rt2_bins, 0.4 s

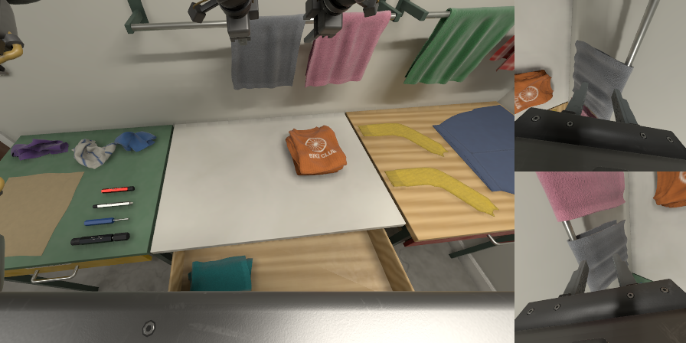R 751 -139 1342, 72 19 -67, -67 -8 -74, 44. L 732 38 1343, 74 -3 -67, 67 7 74, 44. Base. Head 0 54. Camera 122 -1 1556, 58 0 -81, 0 -100 0

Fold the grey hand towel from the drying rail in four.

0 179 137 134 131 115 128 152 179 131 135 129 113 129 154 128 128 128 128 128
